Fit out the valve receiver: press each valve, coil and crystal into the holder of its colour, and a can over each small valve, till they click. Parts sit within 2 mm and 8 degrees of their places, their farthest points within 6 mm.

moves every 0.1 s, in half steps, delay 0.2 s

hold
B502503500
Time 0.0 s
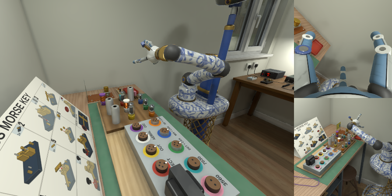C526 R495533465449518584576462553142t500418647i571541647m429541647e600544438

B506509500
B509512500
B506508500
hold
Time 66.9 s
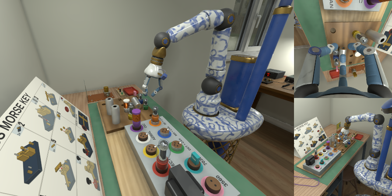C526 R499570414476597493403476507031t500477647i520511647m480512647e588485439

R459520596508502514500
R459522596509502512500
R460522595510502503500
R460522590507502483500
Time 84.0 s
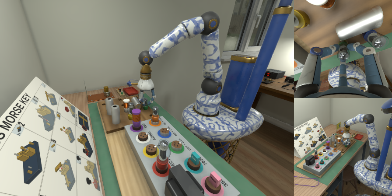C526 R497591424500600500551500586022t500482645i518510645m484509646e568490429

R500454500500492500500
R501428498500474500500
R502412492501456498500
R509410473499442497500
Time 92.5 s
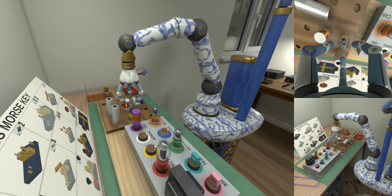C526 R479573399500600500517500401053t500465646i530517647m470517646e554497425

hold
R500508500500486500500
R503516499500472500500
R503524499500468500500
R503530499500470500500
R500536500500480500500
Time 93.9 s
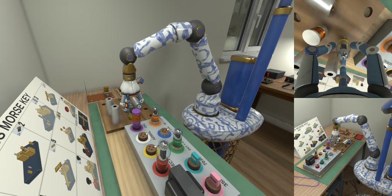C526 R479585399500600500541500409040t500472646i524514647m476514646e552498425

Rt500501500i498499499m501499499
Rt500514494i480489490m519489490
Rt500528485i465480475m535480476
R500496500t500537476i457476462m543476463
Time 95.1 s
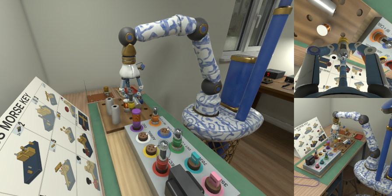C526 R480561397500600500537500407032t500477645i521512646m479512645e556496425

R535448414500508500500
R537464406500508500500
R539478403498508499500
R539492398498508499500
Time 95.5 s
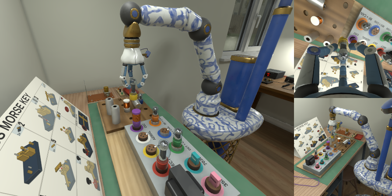C526 R487547380499600500532501405032t500477645i521512646m479512645e556497418

R537504402500508500500
R540516401500508500500
R538532404498508499500
R536546412498506499500
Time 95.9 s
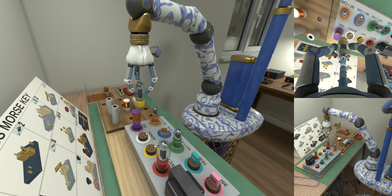C526 R496546358500600501526501403032t500477645i521512646m479512645e556502408

R530562427500504500500
R522570446499504502500e510510471
R514566467497504501500e510504483
R508550486e506500494
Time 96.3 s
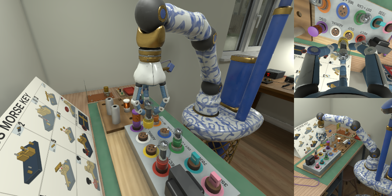C526 R503558340500600501522501402032t500477645i521512646m479512645e556506399

R501528498e502498501
hold
hold
hold
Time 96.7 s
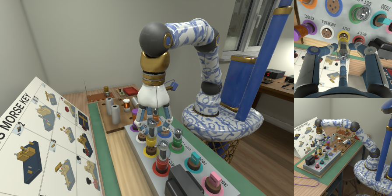C526 R504567337500600500520500402032t500477645i521512646m479512645e557506399

hold
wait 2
R503502499500504500500
R505508498500506500500
R504512498t500533479i458475463m542477464
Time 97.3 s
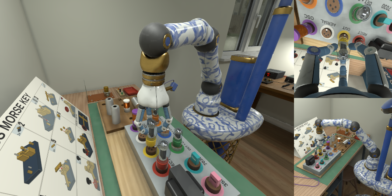C526 R505567337500600500519500402032t500477645i521512646m479512645e557506399

R502516501
R499516502
R500514500
R500510500
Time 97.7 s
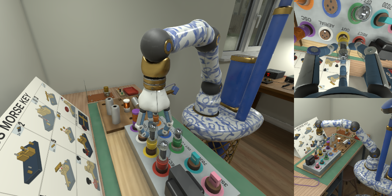C526 R505570337500600500517500402032t500477645i521512646m479513645e557506399

hold
hold
R500512500
R500520500
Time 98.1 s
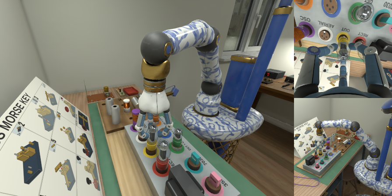C526 R505571337500600500517500402032t500477645i521512646m479513645e557506399

R500526500
R498528499
R500526500
R501530498
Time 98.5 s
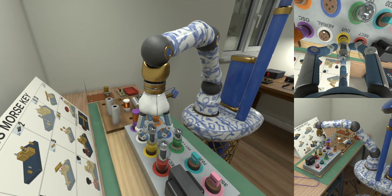C526 R505573337499600499517499402032t500477645i521512645m479513645e557506399

hold
Ri458476464m541475464
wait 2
R501518498t500518491i475486486m525486486
R501506498t500501500i499500500m501500500
R500504500t500499500i500500501m500501500
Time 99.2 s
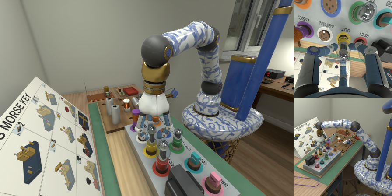C526 R505573337499600499518499402032t500477644i521512645m479512645e557506399

R500502500t500499500i501501500m499501500
Rt500499500
Rt500498500i501501500m499501500
Ri501501500
hold
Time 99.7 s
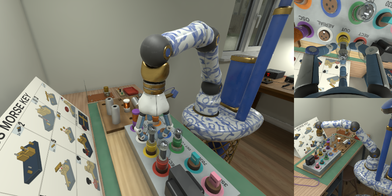C526 R505573337500600500517500402039t500473645i524514646m476514646e557506399

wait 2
R502476501500498500500
R499452506499496502500t500501500
R489440528493490508500t500499500i501501500m499501500
R478442554487482515500t500498501i502501500m498501500
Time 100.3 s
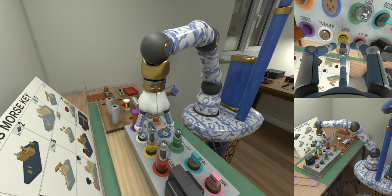C526 R505568337499600500519500402040t500473645i524514646m476515646e557505399

R473460572478478527500t500497501i502501500
R471482580475476536500t500497502i502501501m498501501
R469496588480474539500t500498501
R464502597490472538500
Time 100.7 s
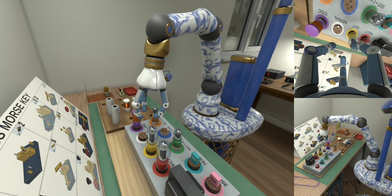C526 R499559351481597483535490407045t500470646i526515646m474516646e568493417

R459508601505468528500t500499500
R457512600517468519500
R455518599522468515500
R457518600524468511500
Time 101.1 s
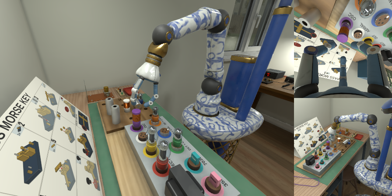C526 R489561373465591477557501418047t500468647i527516647m473516647e577488430

R458520598527468506500
R459526596526470499500
R458528591527472481500
R459528585527476465500
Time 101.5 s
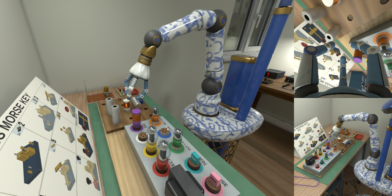C526 R480566395465593485574518435047t500468647i527516647m473516647e574488432

R460534579524478458500
R465540570518480460500
R476540551510486474500
R487536532504492489500
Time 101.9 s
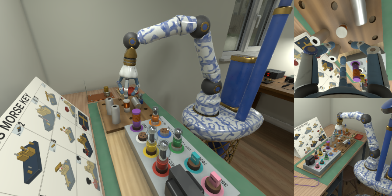C526 R472573412494600498588504452047t500468647i527516647m473516647e553497430

R496520516502496497500
hold
hold
hold
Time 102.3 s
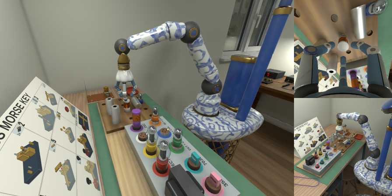C526 R470578417500600500590500456047t500468647i527516647m473516647e548500430

R500500500
hold
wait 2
R501514498
R501528498e496504491
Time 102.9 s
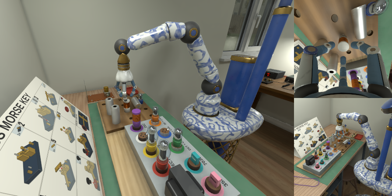C526 R470578417500600500590500456047t500468647i527516647m473516647e548500430

R501534498
R501534498t500503500i497498500m503498500
R500526500t500505500i495497500m504497500
R500518500t500505500m504497500
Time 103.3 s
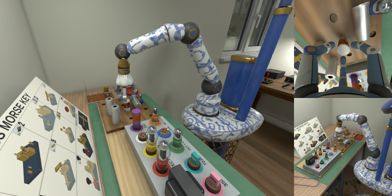C526 R470585416500600500590500456046t500469647i527516647m473516647e547501429

R500508500t500505500i495497500m505497500
Rt500505500i495497500m505497500
R500500500t500505500i495497500m505497500
Rt500503500i499499500m501500500
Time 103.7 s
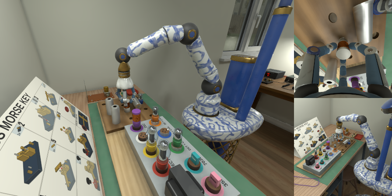C526 R470587417500600500590500456033t500475647i521512647m479512647e546501429

Rt500514494i481489490m519489490
Rt500528484i465480474m534480475
Rt500537474i456475458m543475459
Rt500536475i458475460m542475461
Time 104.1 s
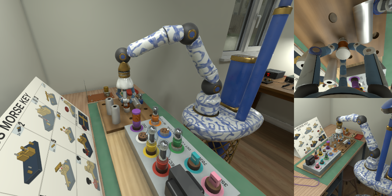C526 R470587416500600500590500456028t500478646i519511646m481512646e546501429

R500496500t500535476
R500478500t500534477
R501454498500504500500
R507430488500512500500
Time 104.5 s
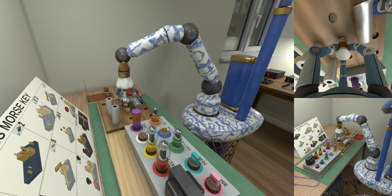C526 R470585416500600500590500456027t500479645i518512646m481512646e547501429

R510414474500520500500
R518414455500528500500
R526420439500534500500
R531432425500536500500
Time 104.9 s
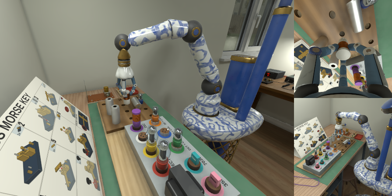C526 R473568411500600500582500443027t500479645i518512646m481512646e551498428

R533440418500538500500
R534452411500540500500
R536460408500544500500
R538468404500544500500
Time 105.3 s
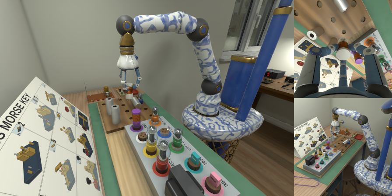C526 R480555393499600500563500422027t500479645i518512646m481512646e555497422

R541476404500544500500
R541486404500544500500
R539496403500542500500
R539514403497540501500
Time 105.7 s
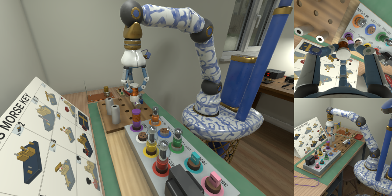C526 R489549372500600501534501406027t500479645i518512646m481512646e557499414

R536534412497536501500
R524560445500532500500
R509582475500526500500
R502576492497518501500
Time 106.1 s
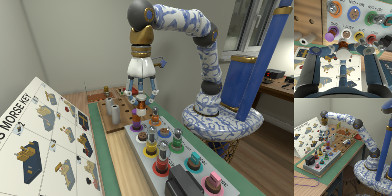C526 R496557354500600501506501400027t500479645i518512646m481512646e558502405

R503556499497512501500e507498495
R501528503
R499508502500502500500
hold
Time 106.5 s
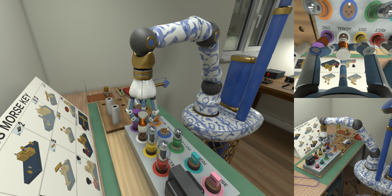C526 R497570353500600500496500400027t500479645i518512646m481512646e559502404

hold
hold
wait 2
R503502499500496500500
R504506498500494500500
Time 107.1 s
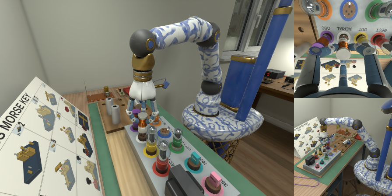C526 R497570353500600500496500400027t500479645i518512646m481512646e559502404

R504510498
R503512499500498500500
R500512500
R500512500
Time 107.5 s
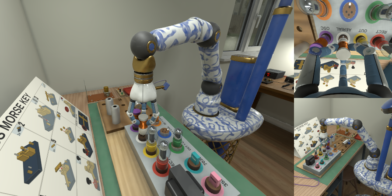C526 R497572353500600500499500400027t500479645i518512646m481512646e559502404

hold
hold
hold
R499510502
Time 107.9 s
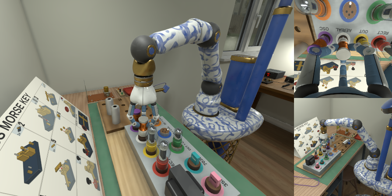C526 R497573353500600500499500400027t500479645i518512646m481512646e559502404

R501520503
R501524503
R502526501i460474462
R500530500i459475462
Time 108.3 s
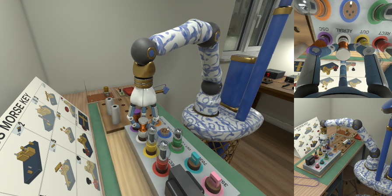C526 R497575353499600499499499400027t500479645i518512645m481512645e559502404

R498534499
hold
hold
R500520500
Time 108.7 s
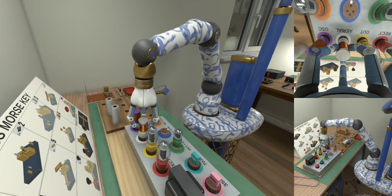C526 R497576353499600499499499400027t500479645i518512645m481511645e559502404

R500508500
R500500500
R500494500
R502494501
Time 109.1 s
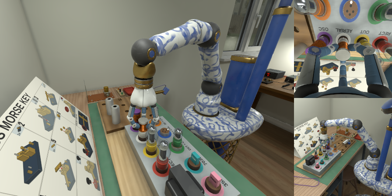C526 R497575353500600500499500400027t500479645i518512645m481511645e559502404

R502494501
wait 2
R502496501t500519490i476485485m525486485
R502500501t500501500i499500500m501500500
Rt500499500i501500500m499500500
Rt500499500i501500500m499500500
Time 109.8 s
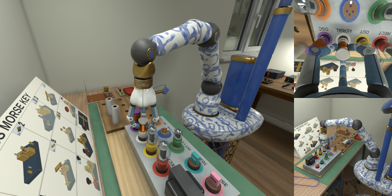C526 R497575353500600500499500400029t500477645i518512646m480511646e559502404

Rt500499500i501500500m500500499
Rt500498500i501501500m499501500
Rt500497500i502501500m498501500
hold
Rt500500499
Rt500499500i503501500m499501500
Rt500498500i503501500m499501500
Rt500497501i503501500m499501500
Ri502501501
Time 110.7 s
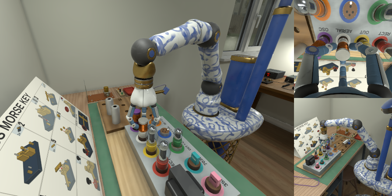C526 R497575353500600500499500400041t500471646i524515646m475514646e559502404

hold
R500490500m499501500
R500472500
R500448504
R499428511
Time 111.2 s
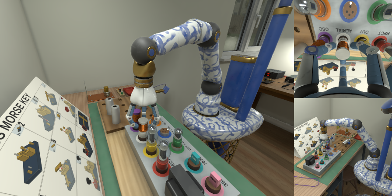C526 R497572353500600500499500400043t500471646i526515647m474515646e559502404

R494432531504498500500
R489456565513494501500
R484480590523490504500t500494500i505503499m495503500
R483498599531488506500t500492500i507504499m493504500
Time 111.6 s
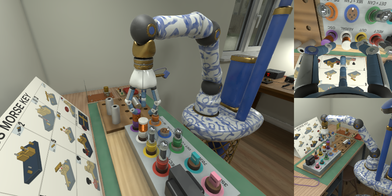C526 R496559361499600504501504400043t500471646i526515647m474515646e560500407

R485510595535486506500i506503500
R483516594540484507500
R483522594543482509500
R486528593545482510500i501500500
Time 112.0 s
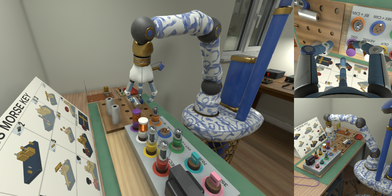C526 R492561382493596528510529405058t500463646i532519646m468519646e563497411

R487534592543482509500
R488540590542482508500
R488546585540484507500
R489552584537486507500e505502487
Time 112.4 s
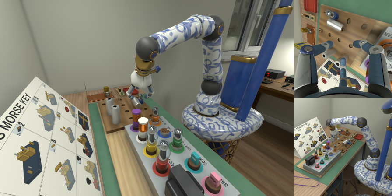C526 R489568404482582555519557420059t500463646i532519647m467519646e565496412

R491556577530488508500
R492560567520490505500
R494556552512494502500
R496544532
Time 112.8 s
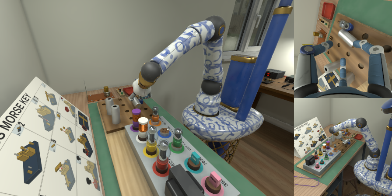C526 R486580421473567569522574437059t500463646i533519646m467519646e565497409

R498528515
R501512507
hold
hold
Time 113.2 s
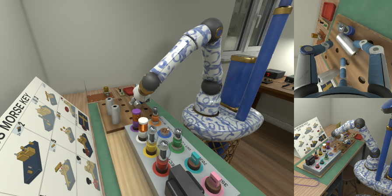C526 R486586425472565570522576439059t500463646i533519647m467519646e563498408

hold
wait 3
R499512502501498498500
R498524503
R497532505
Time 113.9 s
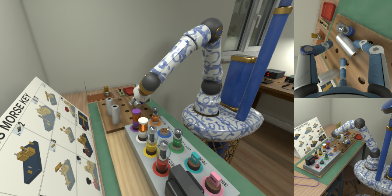C526 R486587426472565570523576439059t500463646i533519646m467519646e562498408

R498534503t500502500i498499500m502499500
R501528503t500504500i496498500m504498500
R502520501498498499500t500504500
Rt500504500i496498500m504498500
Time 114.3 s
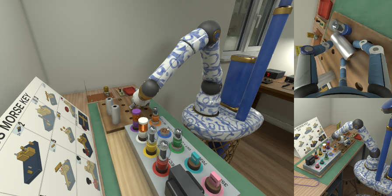C526 R485594426472565571523576439056t500464646i531518646m469518646e560501405

R500502500t500504500i496498500m503498500
Rt500504500i496498500m503498500
Rt500504500i501500500m499500500
Rt500502500i496498499m503498499
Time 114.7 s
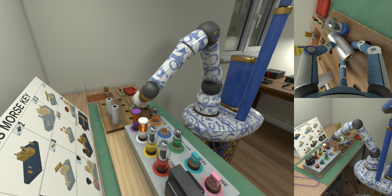C526 R485595426472566570524576439047t500469646i528516647m472516646e559501405

Rt500508497i487493495m512493496
Rt500514495i479488491m521488492
Rt500516493i478488489m523488490
Rt500515494i478489490
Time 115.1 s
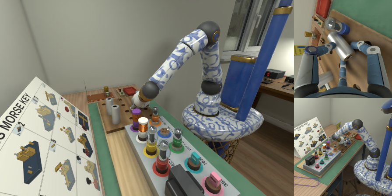C526 R485595426472565570524576439043t500472646i526514646m473514646e559501405

Rm522491490
R500498500
R498482496
R493462492497502501500
R494442487489504499500
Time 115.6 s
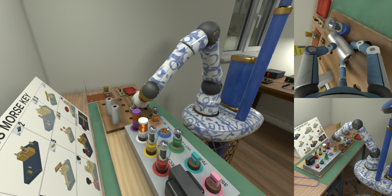C526 R485594426471565570524576439041t500473645i526513646m473514646e560501405

R496426482480506498500t500508497i476491490m522491491
R500424479469510498500m522492491
R504430477460512498500i475492489
R508436477455514498500i476493490m523492491
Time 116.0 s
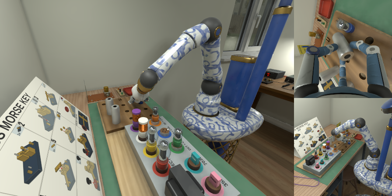C526 R485581423474573564522568431038t500477644i526513646m474513645e565495414

R512444479454514497500i475493489
R515452478456512496500m523493490
R516456477456514496500i475493489m524493490
R517460475456514496500
